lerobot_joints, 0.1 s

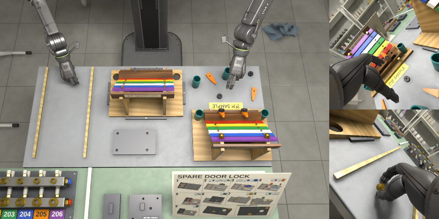R joints 5 61 -36 97 43 -31 18, 449 -345 16, 0 0 -100, 97 25 0, 29, tips 12 19 104, 20 61 105, 6 60 105, -8 34 56, -18 33 50. L joints 90 76 -120 104 47 -23 46, 513 370 152, 10 0 -100, -98 20 -10, 81, tips 13 11 103, 20 -89 104, 6 -90 105, -8 -33 56, -18 -33 50. Torso joints 822. Base. Camera 1049 79 1246, -34 1 -94, 1 100 0
{"right_j1.pos": 5.0, "right_j2.pos": 60.7, "right_j3.pos": -35.9, "right_j4.pos": 96.6, "right_j5.pos": 43.5, "right_j6.pos": -31.5, "right_j7.pos": 17.6, "right_grip.pos": 36, "right_thumb_x.pos": 12.1, "right_thumb_y.pos": 18.7, "right_thumb_z.pos": 104.1, "right_index_x.pos": 19.7, "right_index_y.pos": 60.6, "right_index_z.pos": 105.2, "right_middle_x.pos": 5.7, "right_middle_y.pos": 60.2, "right_middle_z.pos": 105.1, "right_ring_x.pos": -8.3, "right_ring_y.pos": 33.7, "right_ring_z.pos": 55.6, "right_little_x.pos": -18.1, "right_little_y.pos": 32.7, "right_little_z.pos": 50.4, "left_j1.pos": 89.5, "left_j2.pos": 75.9, "left_j3.pos": -120.2, "left_j4.pos": 103.6, "left_j5.pos": 46.6, "left_j6.pos": -23.2, "left_j7.pos": 46.2, "left_grip.pos": 100, "left_thumb_x.pos": 12.7, "left_thumb_y.pos": 10.6, "left_thumb_z.pos": 103.2, "left_index_x.pos": 19.7, "left_index_y.pos": -89.0, "left_index_z.pos": 104.3, "left_middle_x.pos": 5.5, "left_middle_y.pos": -89.5, "left_middle_z.pos": 105.2, "left_ring_x.pos": -8.2, "left_ring_y.pos": -33.4, "left_ring_z.pos": 55.8, "left_little_x.pos": -18.1, "left_little_y.pos": -32.6, "left_little_z.pos": 50.3, "t1.pos": 822.5, "forward.pos": 0.0, "left.pos": 0.0, "turn_left.pos": 0.0}

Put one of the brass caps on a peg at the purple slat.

{"right_j1.pos": 5.0, "right_j2.pos": 60.3, "right_j3.pos": -36.1, "right_j4.pos": 95.9, "right_j5.pos": 43.3, "right_j6.pos": -31.2, "right_j7.pos": 17.4, "right_grip.pos": 37, "right_thumb_x.pos": 12.2, "right_thumb_y.pos": 18.3, "right_thumb_z.pos": 104.1, "right_index_x.pos": 19.8, "right_index_y.pos": 60.8, "right_index_z.pos": 105.3, "right_middle_x.pos": 5.7, "right_middle_y.pos": 60.4, "right_middle_z.pos": 105.1, "right_ring_x.pos": -8.3, "right_ring_y.pos": 33.7, "right_ring_z.pos": 55.7, "right_little_x.pos": -17.8, "right_little_y.pos": 33.0, "right_little_z.pos": 49.8, "left_j1.pos": 89.5, "left_j2.pos": 75.9, "left_j3.pos": -120.2, "left_j4.pos": 103.6, "left_j5.pos": 46.6, "left_j6.pos": -23.2, "left_j7.pos": 46.2, "left_grip.pos": 100, "left_thumb_x.pos": 12.6, "left_thumb_y.pos": 10.3, "left_thumb_z.pos": 103.3, "left_index_x.pos": 19.7, "left_index_y.pos": -89.0, "left_index_z.pos": 104.2, "left_middle_x.pos": 5.5, "left_middle_y.pos": -89.5, "left_middle_z.pos": 105.3, "left_ring_x.pos": -8.3, "left_ring_y.pos": -33.4, "left_ring_z.pos": 55.6, "left_little_x.pos": -18.0, "left_little_y.pos": -32.6, "left_little_z.pos": 50.3, "t1.pos": 822.5, "forward.pos": 0.0, "left.pos": -0.1, "turn_left.pos": 0.0}
